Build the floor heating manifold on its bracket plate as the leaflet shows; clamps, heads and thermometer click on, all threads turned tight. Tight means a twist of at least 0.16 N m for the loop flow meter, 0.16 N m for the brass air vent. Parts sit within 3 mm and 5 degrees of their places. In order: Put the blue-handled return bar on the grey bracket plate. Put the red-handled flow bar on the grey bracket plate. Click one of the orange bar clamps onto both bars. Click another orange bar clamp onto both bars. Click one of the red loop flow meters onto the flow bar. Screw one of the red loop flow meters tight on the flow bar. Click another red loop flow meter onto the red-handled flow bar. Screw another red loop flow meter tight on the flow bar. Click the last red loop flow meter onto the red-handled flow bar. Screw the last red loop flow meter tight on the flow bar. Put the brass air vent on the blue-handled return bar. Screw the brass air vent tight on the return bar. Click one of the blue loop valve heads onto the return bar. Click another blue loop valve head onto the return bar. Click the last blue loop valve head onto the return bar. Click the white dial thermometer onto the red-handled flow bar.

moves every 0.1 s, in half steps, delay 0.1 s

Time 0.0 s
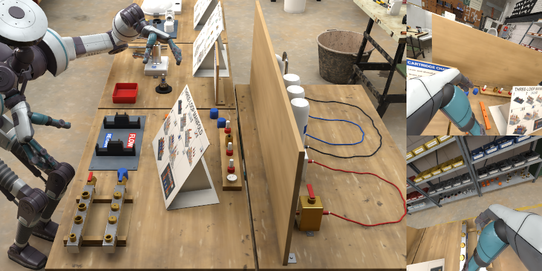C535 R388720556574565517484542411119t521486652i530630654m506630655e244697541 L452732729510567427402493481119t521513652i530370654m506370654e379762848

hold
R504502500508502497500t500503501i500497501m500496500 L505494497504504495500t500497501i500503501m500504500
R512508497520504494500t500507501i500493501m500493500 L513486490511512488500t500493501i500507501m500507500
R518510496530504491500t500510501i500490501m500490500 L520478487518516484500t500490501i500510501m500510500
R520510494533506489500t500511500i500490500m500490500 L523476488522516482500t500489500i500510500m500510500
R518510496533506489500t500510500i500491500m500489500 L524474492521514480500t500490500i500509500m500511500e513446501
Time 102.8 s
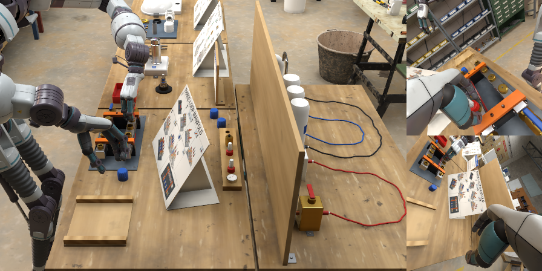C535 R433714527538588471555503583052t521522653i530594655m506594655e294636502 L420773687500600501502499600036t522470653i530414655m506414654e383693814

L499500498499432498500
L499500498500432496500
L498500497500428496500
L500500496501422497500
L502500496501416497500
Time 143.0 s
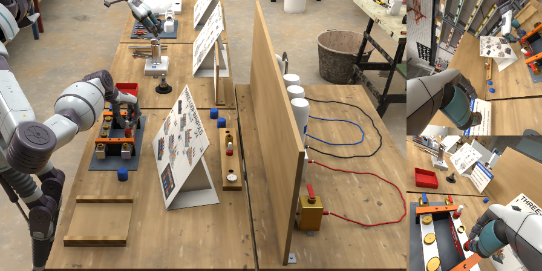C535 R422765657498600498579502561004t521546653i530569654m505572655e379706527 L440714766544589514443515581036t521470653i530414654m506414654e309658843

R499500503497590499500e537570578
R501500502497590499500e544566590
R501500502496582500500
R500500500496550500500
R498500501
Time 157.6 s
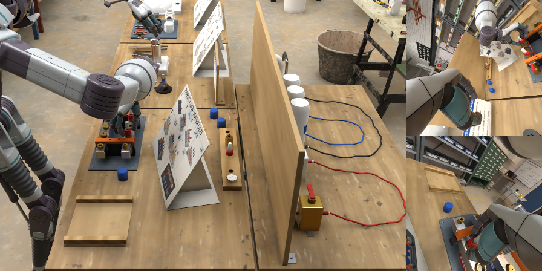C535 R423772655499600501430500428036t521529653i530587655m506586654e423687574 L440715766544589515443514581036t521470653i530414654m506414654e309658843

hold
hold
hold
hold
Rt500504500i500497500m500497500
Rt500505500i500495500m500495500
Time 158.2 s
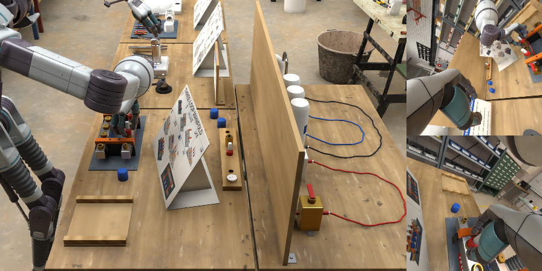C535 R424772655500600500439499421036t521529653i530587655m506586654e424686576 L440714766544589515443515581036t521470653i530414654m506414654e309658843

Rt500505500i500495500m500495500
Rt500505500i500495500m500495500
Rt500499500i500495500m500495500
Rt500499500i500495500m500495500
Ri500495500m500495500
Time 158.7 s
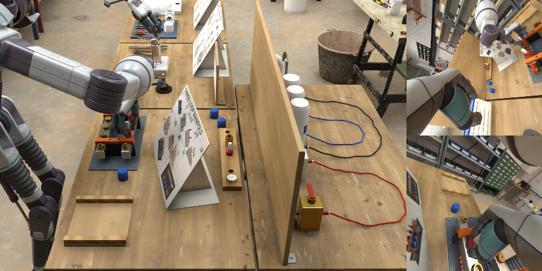C535 R424772655500600500439499421024t522534654i530579655m506579655e424686576 L440714766544589515443515581036t521470653i530414654m506414654e309658843

Ri500499500m500495500
Rm500495500
Rt500504499i500497499m500499499
Rt500509498i500494498
Rt501511498i500493498m500498498
R500500500500520500500t501509498e502482496
R499500498500560500500e495480477
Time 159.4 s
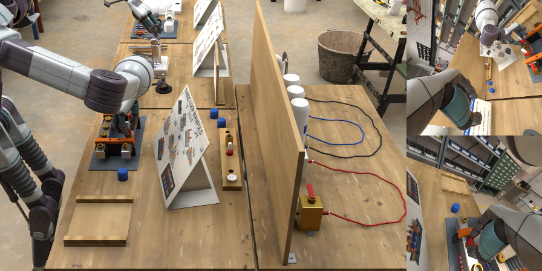C535 R424772655500600500437499422020t522535653i530576655m506575654e424686576 L440715766544589515443515581036t521470653i530414654m506414654e309658843

R498500497500590500500t501509498i500493498
R498500497501598502500t501510498m500497499e467516436
R498500497501598502500t501512498i499492498m500496499e455528424
R498500497501602502500t502512497
R496500498503604501500t503512497
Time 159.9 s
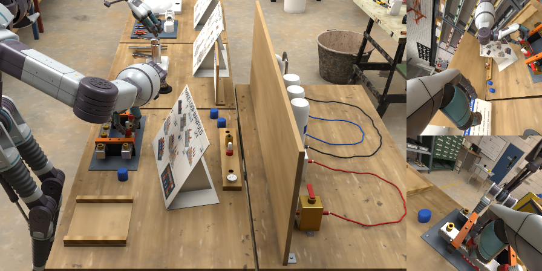C535 R423772655500600499400500492019t520535653i530575655m505575654e419686565 L440714766544589514443515581036t521470653i530414654m506414654e309658843

R496500498502606499500e436510405
R496500498502606499500
R496500498503606501500e427498409
R496500498503602501500
R495500496503594501500
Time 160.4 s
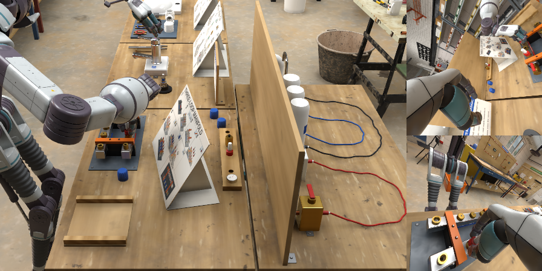C535 R423772656499600498437501578019t520536653i530575655m505575655e403689542 L440714766544589514443515581036t521470653i530414654m506414654e309658843

R496500498502586499500e440488438
R496500498502578499500
R496500498503570498500e449508459
R494500499502566499500t504510497i500491497m501494497e443540465
R494500499502566499500
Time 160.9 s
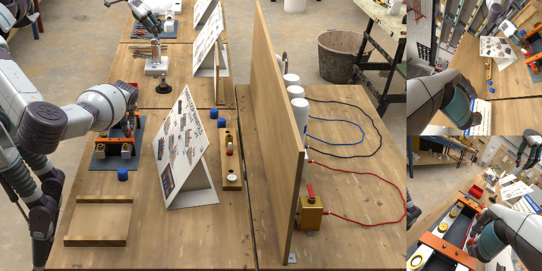C535 R422772656499600499505501600019t520537653i530576655m505576655e389688528 L440715766544589514443515581036t521470653i530414654m506414654e309658843

R496500498499568498500
R494500499499568498500
R496500500499562498500
R494498499501548497500
R496498498501534497500
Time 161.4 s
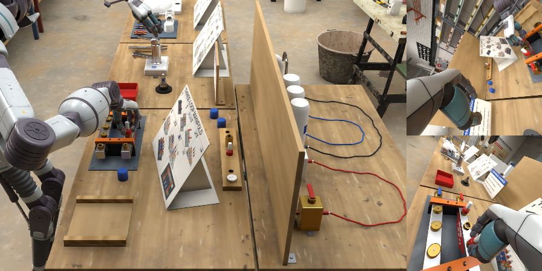C535 R422772656499600500559501581018t521537652i530576655m506577655e379700525 L440715766544589514443515581036t521470653i530414654m506414654e309658843

R496498498499530498500
R497498499500528500500t502508498
R496498500500528500500
R496498500499528498500
R496498500497530499500
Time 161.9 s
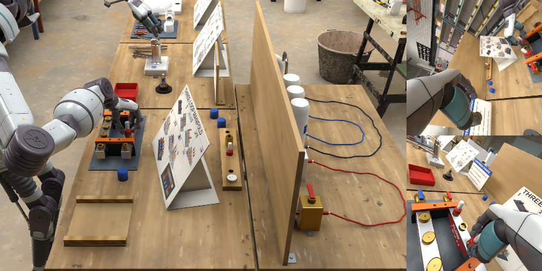C535 R423772656499600501579500562018t522537652i530576655m506577655e376707526 L440715766544589514443515581036t521470653i530414654m506414654e309658843

R496500500497554499500e510546534
R498500501498582501500
R497498499498578501500
R496498500497556499500
R496500500496540498500e519540545
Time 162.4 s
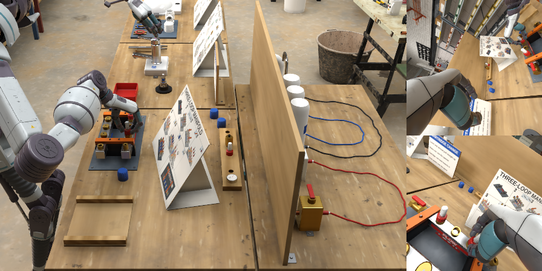C535 R423772656499600501599501512018t523537652i530576655m506576655e378721536 L440715766544589515443514581036t521470653i530414654m506414654e309658843

R496500500497536499500t500508498m500493497
R497498499497536499500e523522540
R497498499497534502500
R496500500497524502500
hold
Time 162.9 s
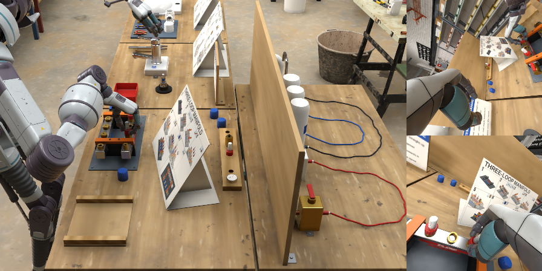C535 R423772657499600501598501480018t523537652i530576655m505576654e382728546 L440715766544589515443514581036t521470653i530414654m506414654e309658843

hold
R499500498500500500500
hold
hold
hold
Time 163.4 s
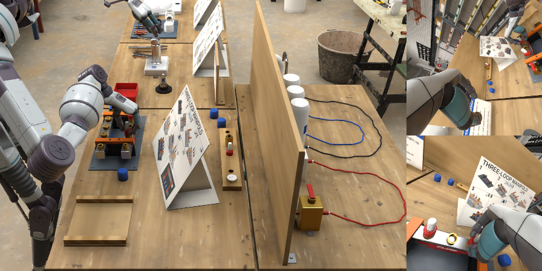C535 R423772657499600501597501478018t522537652i530575655m505576654e383730548 L440715766544589515443515581036t521470653i530414654m506414654e309658843

R500500500
hold
hold
hold
Rt499509498m501494498
R500500500
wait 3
R496500500500498500500t500506499i499495498m500496498
R493498500499496498500t500501500i500499500m500499500
R493498500499494498500t500499500i501500500m500501500
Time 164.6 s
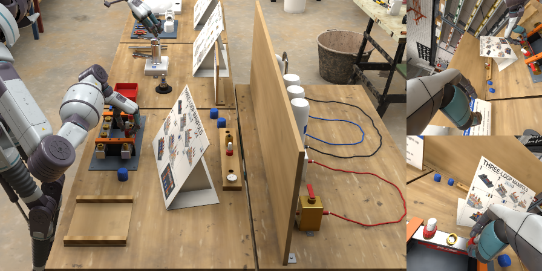C535 R424772657499600500598501478018t522536653i530575655m506575654e383730548 L440715766544589515443515581036t521470653i530414654m506414654e309658843

R496498500500494500500i500499500
R496500500500494500500t500498500i500500499m500500499
R497500499500488500500m500500499
R497500499500454500500t500496500i500502499m500503499
R496498500501418502500t499493500i499508499m501509499e480420416
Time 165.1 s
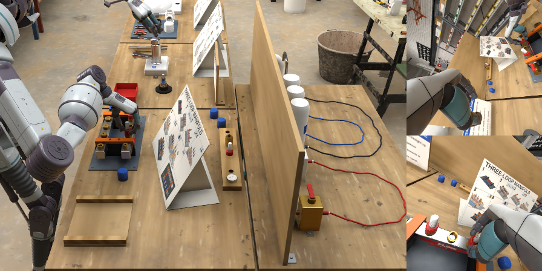C535 R423772656500600500599500484023t522535653i531579655m505578655e382729546 L440715766544589515443515581036t521470653i530414654m506414654e309658843

R494496499503398501500i499509500m501510500
R497496495503396501500t499498500m501506500
R499498494504404502500i500501500m500501500e486408436
R501498497506412501500i500499500m500499500
R502498499506420501500
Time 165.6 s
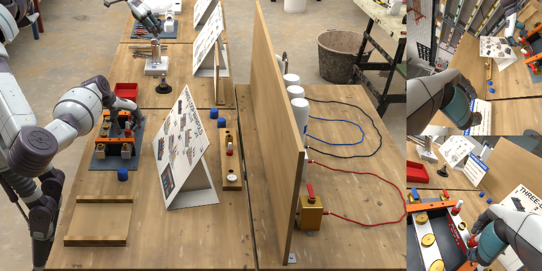C535 R422772656500600497577502563038t521529653i530588654m506588654e378707528 L439714766544589515443515581036t521470653i530414654m506414654e309658843

R501498497504428502500
R502498496504432502500
R502498496504434502500
R503498498502434503500
R503498498501434502500
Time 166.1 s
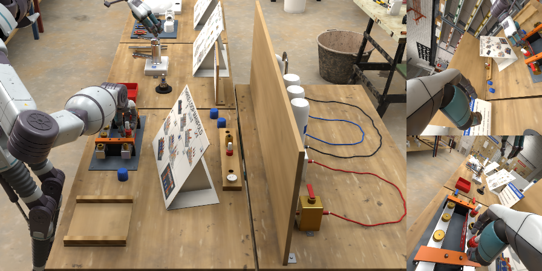C535 R422772655500600499521501598037t521529653i530587654m506587654e384692525 L440714766544589515443514581036t521470653i530414654m506414654e309658843

R503500501501432502500
R502500499501426502500
R504498500499420503500
R504500500499412503500
R503502501498402501500
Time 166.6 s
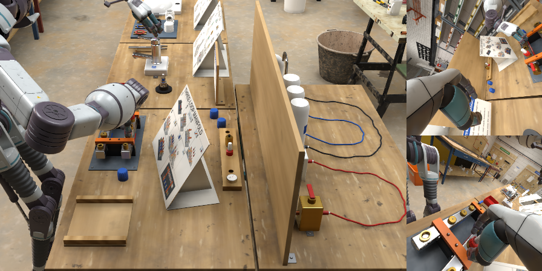C535 R422772655500600500456500590037t521529653i530587654m506587654e394691533 L440714766544589515443514581036t521470653i530414654m506414654e309658843

R503500501498396501500
R504498502498396501500e573498591
R504500502498396501500
R504500502497396499500e565486594
R502500503497396499500
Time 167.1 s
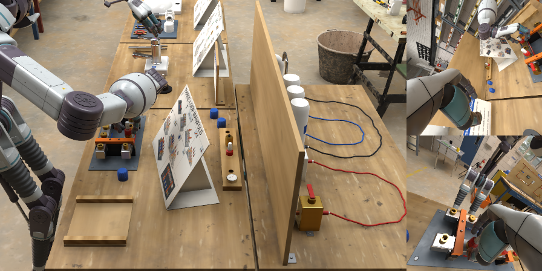C535 R423772655500600501402500519037t521529653i530587654m506587654e411693554 L440714766544589515443514581036t521470653i530414654m506414654e309658843

R504500502497394499500e551480586
R502502503497394499500
R502500503497396499500e536474569
R499500503497426499500
R499498503497468499500
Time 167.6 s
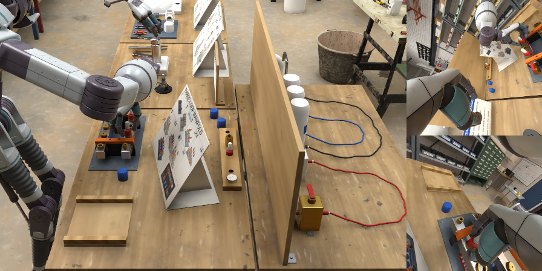C535 R424772655499600501428500431037t521529653i530587654m506587654e422688573 L440715766544589515443514581036t521470653i530414654m506414654e309658843

hold
R502500499499498498500
hold
Rt500499500
Rt500503500i500496500m500497500
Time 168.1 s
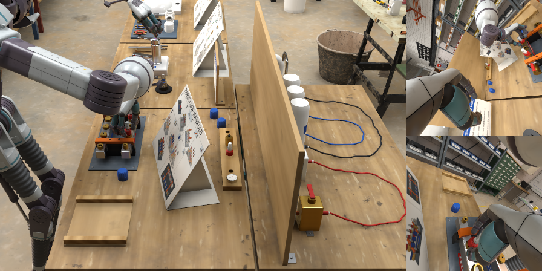C535 R424772655499600500439500421037t521529653i530587654m506587654e424686576 L440714766544589515443514581036t521470653i530414654m506414654e309658843

Rm500496500
Rt500504500i500495500m500496500
Rt500503500i500495500m500496500
Rt500503500m500496500
Rt500503500i500495500m500496500
